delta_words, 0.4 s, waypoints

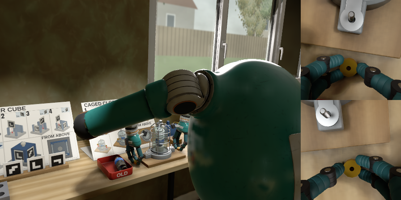R 174 493 1204, -17 98 -10, -49 0 87, 17, tips 0 -18 145, 12 15 146, -12 18 146. L -54 494 1026, 14 98 13, 63 1 -78, 17, tips 0 16 145, 12 -18 147, -12 -17 146. Base. Camera 512, 0 19 98, 100 -3 0

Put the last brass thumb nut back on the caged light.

R left 1 up 14 near 1 tipaway 0 close 15t500507498i500494498m500495498 L right 3 up 18 away 2 tipaway 0 close 15t500494498i500507497m500504499 B500500500
